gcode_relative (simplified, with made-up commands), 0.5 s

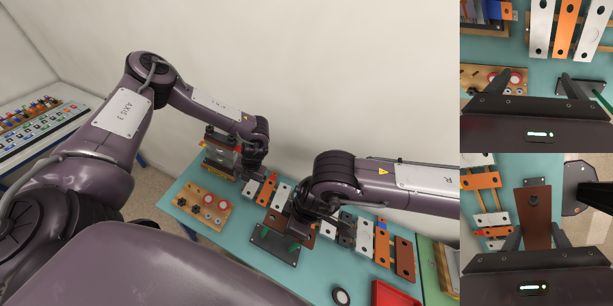R 348 -45 239, 0 0 -100, -100 1 0, 55. L 470 145 157, 0 0 -100, -1 -100 0, 96. Base. Camera 123 38 778, 56 31 -77, 48 -88 0

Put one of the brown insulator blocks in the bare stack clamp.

T1 G91 G1 X0.4 Y-1.0 Z-45.7 A-0.1 B-0.5 C0.0 S45.2
T2 G91 G1 X62.7 Y-19.7 Z-60.1
